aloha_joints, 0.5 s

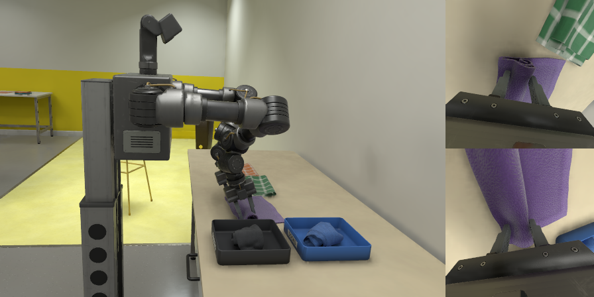R joints 90 1 -124 119 -67 -34 -67, 422 -71 852, 34 3 -94, 94 8 34, 40. L joints 91 4 -129 126 -69 -37 126, 408 128 852, 34 3 -94, 94 8 34, 40. Torso joints 776. Base. Camera 159 -1328 1385, 12 97 -22, 99 -12 5
[1.591, 0.074, -2.243, 2.194, -1.208, -0.647, 2.204, 0.36, 1.576, 0.010, -2.173, 2.079, -1.169, -0.601, -1.178, 0.36, 0.776, 0.000, 0.000, 0.000]

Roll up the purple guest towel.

[1.583, 0.097, -2.238, 2.160, -1.186, -0.642, 2.142, 0.23, 1.568, 0.023, -2.172, 2.047, -1.148, -0.597, -1.226, 0.22, 0.776, 0.000, 0.000, 0.000]
